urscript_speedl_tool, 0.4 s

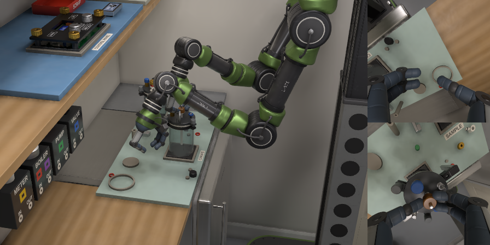R -4 925 1734, 11 99 13, 66 -17 73, 15, tips 0 -16 129, 12 15 131, -12 15 131. L -109 960 1530, 0 100 0, -76 0 -65, 28, tips 0 23 129, 12 -22 130, -12 -22 131. Base. Camera 1117, 0 49 87, 100 0 0

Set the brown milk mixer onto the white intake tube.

speedl(in_tool([-0.001, 0.014, -0.054, 0.00, 0.00, 0.00]), a=5) # right
rq_move(200) # right
set_thumb([0.000, -0.017, 0.001]) # right
set_index([0.000, 0.019, 0.001]) # right
set_middle([0.000, 0.019, 0.001]) # right
speedl(in_tool([-0.040, -0.020, -0.008, 0.01, -0.01, 0.12]), a=5) # left
rq_move(197) # left
set_thumb([0.000, 0.000, 0.000]) # left
set_index([0.000, 0.000, 0.000]) # left
set_middle([0.000, 0.000, 0.000]) # left
set_base([0.000, 0.000, 0.000])
